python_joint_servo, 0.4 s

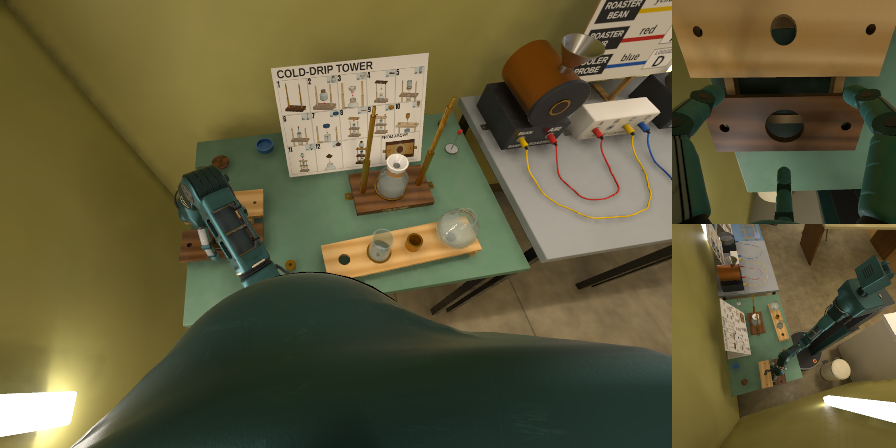R joints -20 22 98 20 -84 153, 507 193 785, 1 0 -100, -63 -78 -1, 135, tips 0 -76 153, 65 38 153, -66 38 153. Torso joints 584. Base. Camera 93 -16 1460, 46 -12 -88, -25 -97 0
arm.servo_j([-0.347, 0.381, 1.713, 0.341, -1.463, 2.667])
arm.gripper.move(0.135)
arm.move_thumb(0.000, -0.076, 0.153)
arm.move_index(0.065, 0.038, 0.153)
arm.move_middle(-0.066, 0.038, 0.153)
torso.move(0.584)
base.move(0.000, 0.000, 0.000)

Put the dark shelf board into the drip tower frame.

arm.servo_j([-0.343, 0.382, 1.692, 0.353, -1.460, 2.662])
arm.move_index(0.066, 0.038, 0.152)
arm.move_middle(-0.065, 0.038, 0.152)
